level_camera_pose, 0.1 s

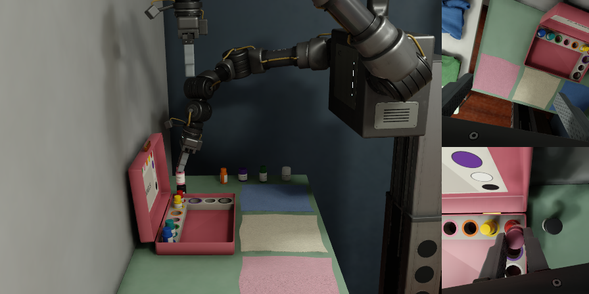R -155 574 1628, -33 94 -6, -16 1 99, 23. L -78 166 1188, 0 100 0, -6 0 100, 110. Camera 723, -1 30 96, 100 2 0
R461644657467594494484501599023 L480542547500600500494500600110

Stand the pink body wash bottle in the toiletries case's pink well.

R462644646467594494483500599020
